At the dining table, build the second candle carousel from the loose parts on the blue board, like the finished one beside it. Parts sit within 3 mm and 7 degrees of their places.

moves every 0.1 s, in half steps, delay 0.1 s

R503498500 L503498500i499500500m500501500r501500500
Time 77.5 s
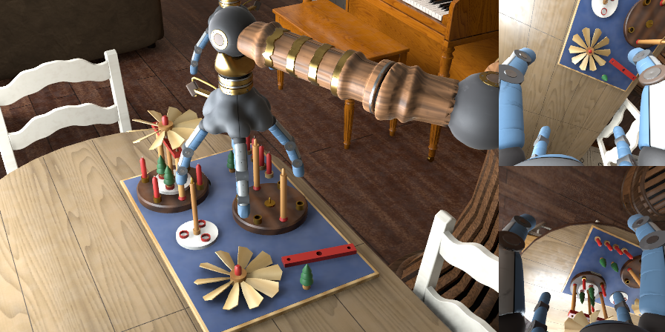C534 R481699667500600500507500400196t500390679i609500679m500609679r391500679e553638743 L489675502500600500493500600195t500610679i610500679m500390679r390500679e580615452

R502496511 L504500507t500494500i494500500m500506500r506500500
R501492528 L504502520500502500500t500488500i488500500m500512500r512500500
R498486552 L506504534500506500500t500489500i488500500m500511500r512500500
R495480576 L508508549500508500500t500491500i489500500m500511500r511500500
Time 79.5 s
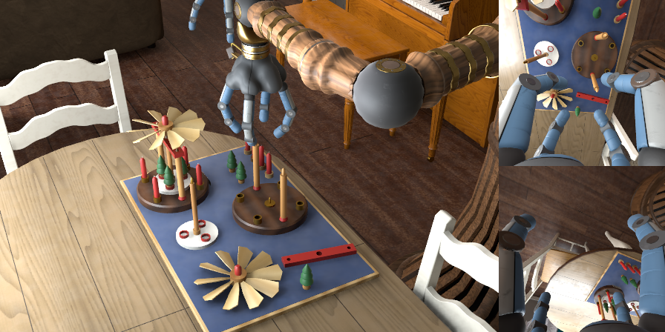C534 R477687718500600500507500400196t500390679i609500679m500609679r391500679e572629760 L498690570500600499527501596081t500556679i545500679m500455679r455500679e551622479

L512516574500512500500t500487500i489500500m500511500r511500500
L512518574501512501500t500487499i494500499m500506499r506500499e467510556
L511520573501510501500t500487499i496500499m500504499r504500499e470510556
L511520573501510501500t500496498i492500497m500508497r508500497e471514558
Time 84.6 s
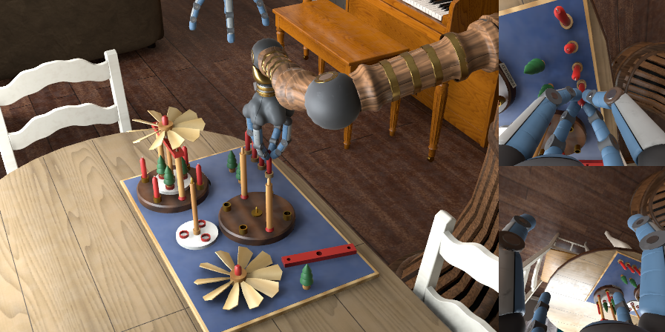C534 R477686717500600500507500400196t500390679i609500679m500609679r391500679e572629760 L504739622500600500551500586009t500514679i514501680m500485680r486501680e535649523

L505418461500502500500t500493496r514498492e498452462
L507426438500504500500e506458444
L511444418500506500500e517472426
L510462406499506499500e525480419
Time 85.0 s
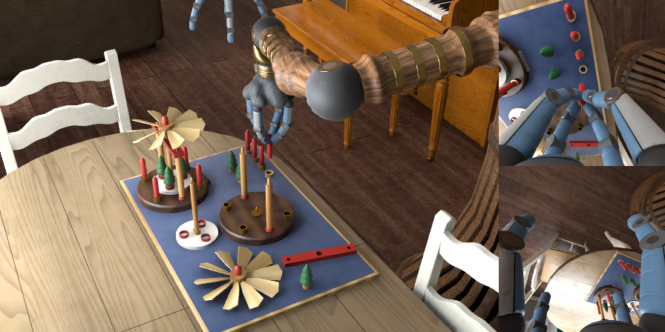C534 R477686717500600500507500400196t500390679i609500679m500609679r391500679e572629760 L505722614499600500553500585009t500514679i514501680m500485680r486501680e535639514

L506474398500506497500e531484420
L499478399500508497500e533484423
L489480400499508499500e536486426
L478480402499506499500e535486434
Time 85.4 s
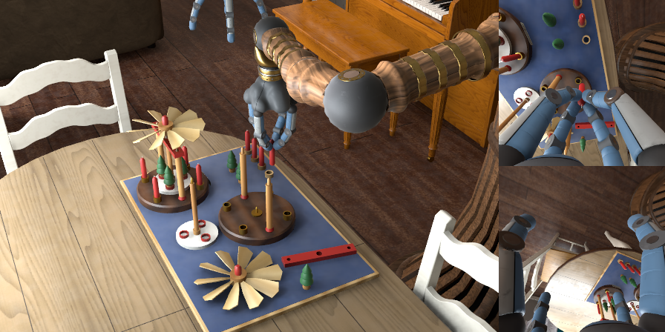C534 R477686717500600500507500400196t500390679i609500679m500609679r391500679e572629760 L506715593500600501557500582009t500514679i514501680m500485680r486501680e542635495

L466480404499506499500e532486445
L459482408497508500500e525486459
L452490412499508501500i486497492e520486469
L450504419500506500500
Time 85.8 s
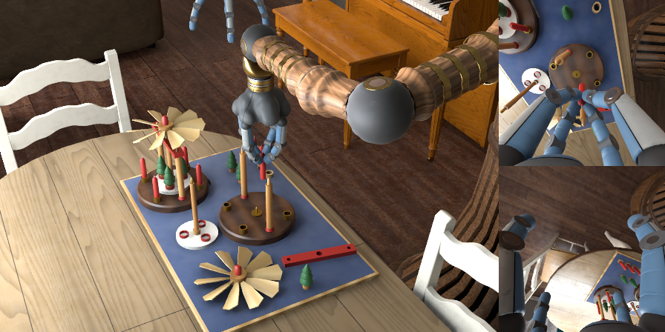C534 R477686717500600500507500400196t500390679i609500679m500609679r391500679e572629760 L498711572500600500562500579009t500514679i514501680m500485680r486501680e550631481

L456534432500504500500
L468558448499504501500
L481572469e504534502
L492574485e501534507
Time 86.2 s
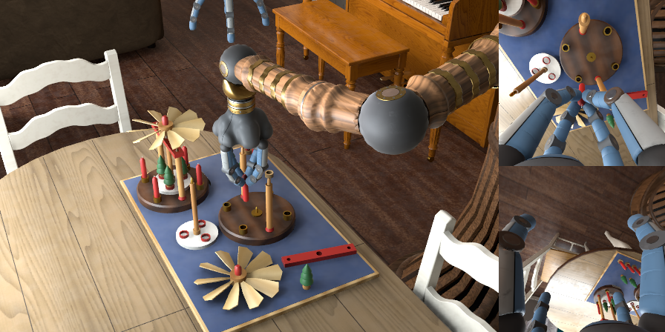C534 R477686717500600500507500400196t500390679i609500679m500609679r391500679e572629760 L488718557500600500565500576009t500514679i514501680m500485680r486501680e554634477

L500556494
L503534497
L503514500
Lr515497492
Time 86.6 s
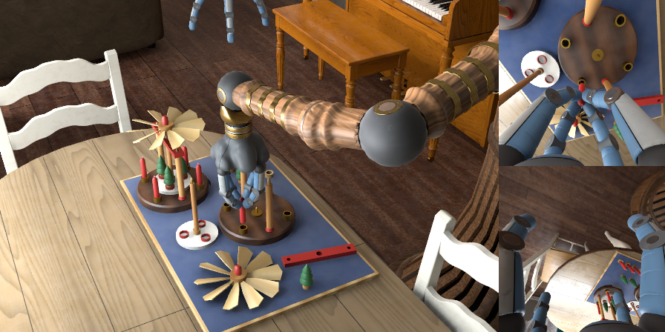C534 R477686717500600500507500400196t500390679i609500679m500609679r391500679e572629760 L487731555500600500565500576009t500514679i514501680m500485680r486501680e554640478

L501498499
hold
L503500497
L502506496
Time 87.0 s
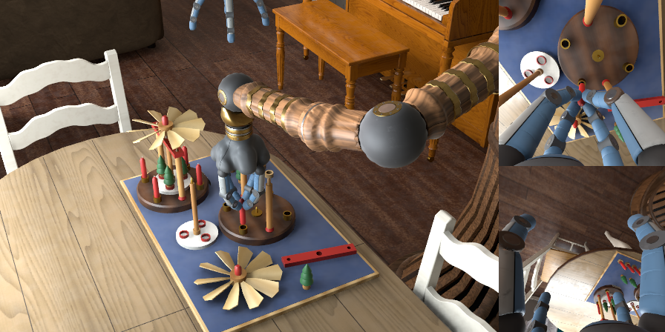C534 R477686717500600500507500400196t500390679i609500679m500609679r391500679e572629760 L487731556500600499565501576009t500514678i514501680m500485680r486500680e554641478

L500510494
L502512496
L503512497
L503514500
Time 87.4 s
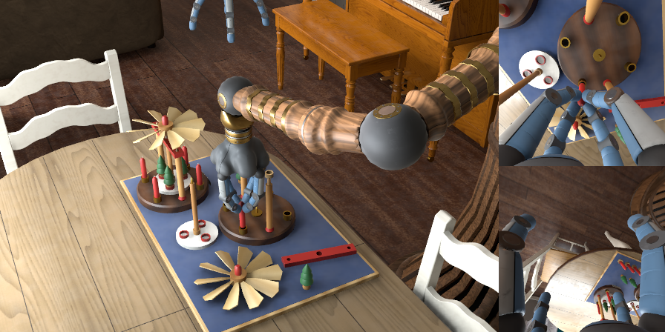C534 R477686717500600500507500400196t500390679i609500679m500609679r391500679e572629760 L487733555500600499565501576009t500514678i514501680m500485680r486500680e555642478

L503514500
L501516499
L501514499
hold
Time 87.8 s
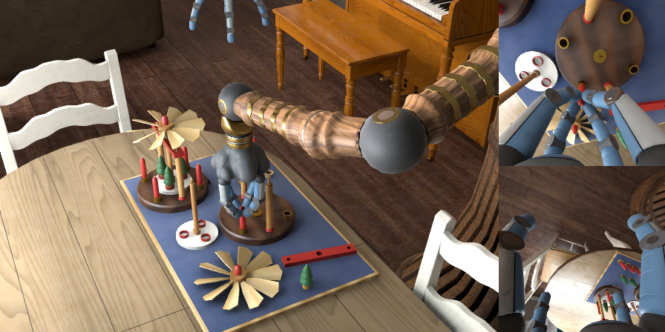C534 R477686717500600500507500400196t500390679i609500679m500609679r391500679e572629760 L487737555500600499565501576009t500514678i514501680m500485680r486500680e555644478

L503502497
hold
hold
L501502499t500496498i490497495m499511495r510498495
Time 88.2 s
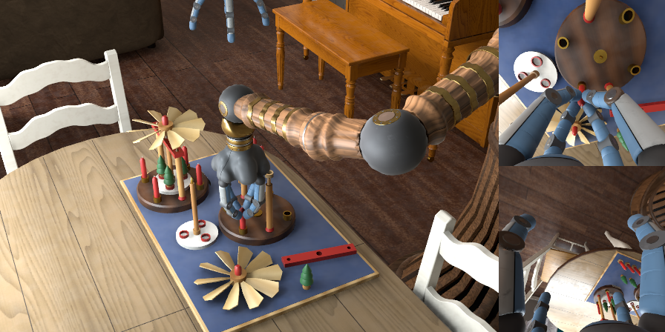C534 R477686717500600500507500400196t500390679i609500679m500609679r391500679e572629760 L487738555500600499565501576009t500514678i514501680m500485680r486500680e555645478

Lt500499500i497499499m500503499r503499499
Lt500501500i501500500m500499500r499500500
Lt500501500i501500500r499500500
Lt500502499i502500499m500498499r498500499
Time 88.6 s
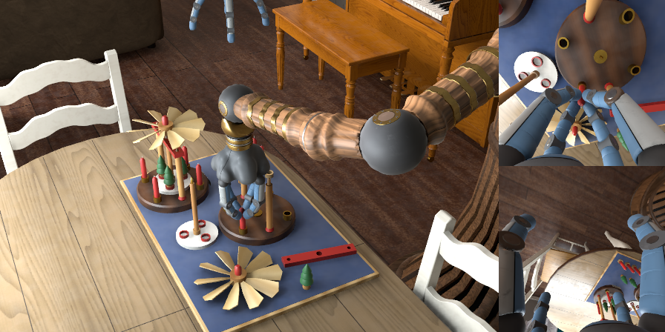C534 R477686717500600500507500400196t500390679i609500679m500609679r391500679e572629760 L487738555500600499565501576011t500515679i515501680m500484680r485500680e555645478

Lt500503499i502500499m500498499r498500499
Lt500507499i507500499m500493499r492500499
Lt500511501i512499500m500489500r488500500
Lt500512501i513499500m500488500r487500500
